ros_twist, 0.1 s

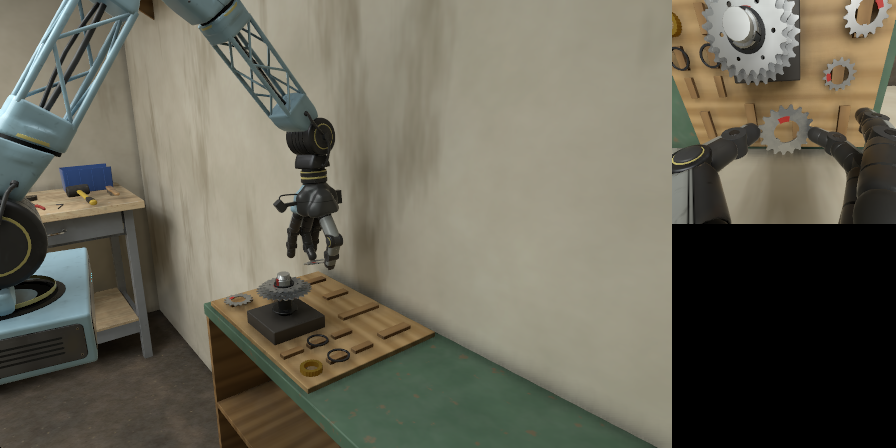R 647 83 131, 2 -8 -100, -3 100 -8, 62, tips 0 -43 169, 30 100 174, 0 42 172, -30 100 174. Camera 206 -837 505, 45 85 -28, 88 -47 -2

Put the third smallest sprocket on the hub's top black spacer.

twist: {linear: {x: -0.213, y: -0.101, z: 0.061}, angular: {x: 0.23, y: -0.02, z: -0.30}}
gripper: {position: 0.047}
thumb: {thumb_x: 0.000, thumb_y: 0.000, thumb_z: 0.000}
index: {index_x: 0.000, index_y: 0.000, index_z: 0.000}
middle: {middle_x: 0.000, middle_y: 0.000, middle_z: 0.000}
ring: {ring_x: 0.000, ring_y: 0.000, ring_z: 0.000}
